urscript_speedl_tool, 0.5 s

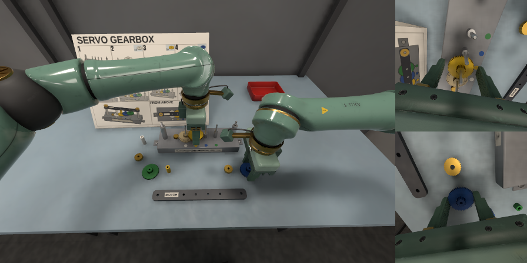R 150 401 205, 0 100 0, -2 0 100, 46. L -5 360 309, 0 100 0, 2 0 -100, 62. Base. Head -8 49. Camera 414, 0 75 66, 100 0 0

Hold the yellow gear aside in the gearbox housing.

speedl(in_tool([0.000, 0.001, 0.000, 0.00, 0.00, 0.00]), a=5) # right
rq_move(111) # right
speedl(in_tool([0.000, 0.000, 0.001, 0.00, 0.00, 0.00]), a=5) # left
rq_move(171) # left
set_base([0.000, 0.000, 0.000])
set_head([0.00, 0.00])
